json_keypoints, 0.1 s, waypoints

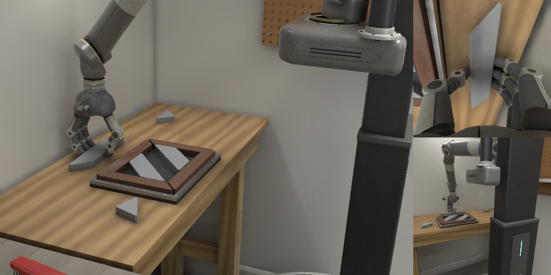R 676 127 31, 0 0 -100, 100 8 0, 48, tips 0 -38 176, 30 33 179, 0 33 178, -30 33 179. Camera -153 1428 639, 33 -87 -35, -93 -36 3
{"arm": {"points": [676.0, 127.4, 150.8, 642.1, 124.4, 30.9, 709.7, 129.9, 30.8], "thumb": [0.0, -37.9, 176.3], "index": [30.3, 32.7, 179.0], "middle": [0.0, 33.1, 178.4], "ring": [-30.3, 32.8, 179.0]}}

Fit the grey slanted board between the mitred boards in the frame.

{"arm": {"points": [675.8, 127.1, 154.6, 649.6, 125.0, 34.5, 702.2, 129.2, 34.6], "thumb": [0.0, -30.5, 174.3], "index": [30.3, 28.3, 177.4], "middle": [0.0, 30.2, 178.3], "ring": [-30.3, 28.4, 177.5]}}
